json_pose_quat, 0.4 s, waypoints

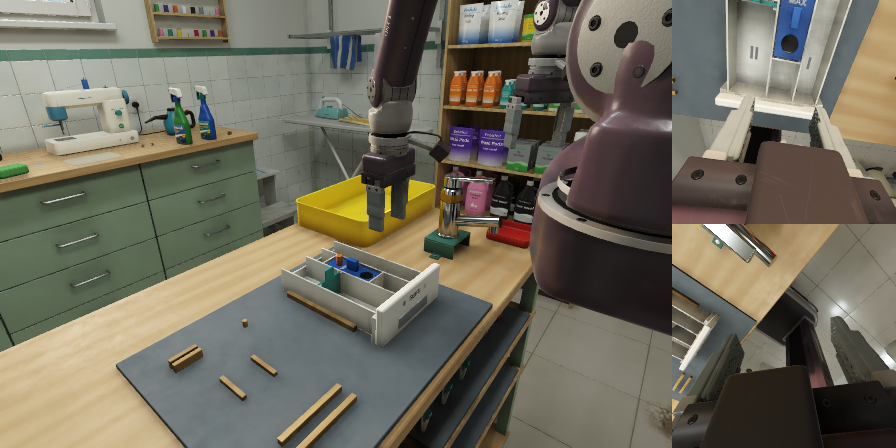R 267 -334 307, 1 0 -100, -65 -76 -1, 94. L 418 -42 200, 1 -1 -100, -1 -100 1, 60. Base. Camera 59 506 473, 61 -69 -40, -76 -65 -3
{"right": {"position": [0.267, -0.334, 0.307], "rotation": [0.003, -0.938, 0.347, -0.004], "gripper": 0.094}, "left": {"position": [0.418, -0.042, 0.200], "rotation": [0.004, 1.000, -0.004, 0.004], "gripper": 0.060}, "base": [0.000, 0.000, 0.000]}

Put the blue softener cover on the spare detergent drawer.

{"right": {"position": [0.268, -0.333, 0.307], "rotation": [0.002, -0.938, 0.347, -0.005]}, "left": {"position": [0.401, -0.041, 0.216], "rotation": [0.001, 1.000, -0.004, -0.001]}}
